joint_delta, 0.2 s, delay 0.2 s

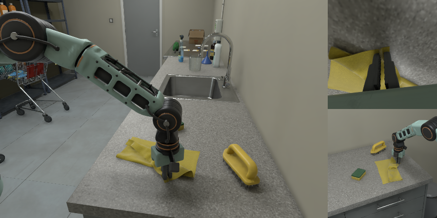R joints -17 71 -14 57 16 55 60, 737 131 -9, 0 0 -100, -85 -53 0, 6. Torso joints 255. Camera 797 -339 464, -14 89 -43, 99 15 0

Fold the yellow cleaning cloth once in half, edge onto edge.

R500512500484500505503497
